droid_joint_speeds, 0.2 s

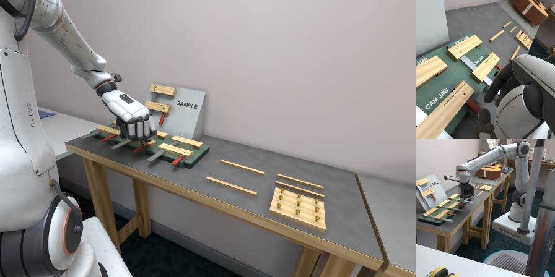R joints -60 6 110 -63 100 97, 382 306 56, 0 2 -100, 53 -85 -2, 4, tips 24 48 154, 25 85 157, 9 61 105, -14 57 94, -30 56 84. Torso joints 388. Base. Camera 95 -330 392, 65 63 -42, 72 -69 6

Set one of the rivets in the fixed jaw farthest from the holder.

[0.52, -0.56, 0.66, -0.05, -0.69, -0.33, 0.99, 0.003, 0.009, -0.003, 0.000, 0.000, 0.000, 0.000, 0.000, 0.000, -0.005, 0.000, 0.005, 0.001, -0.002, 0.005, 0.000, 0.000, 0.000, 0.00]
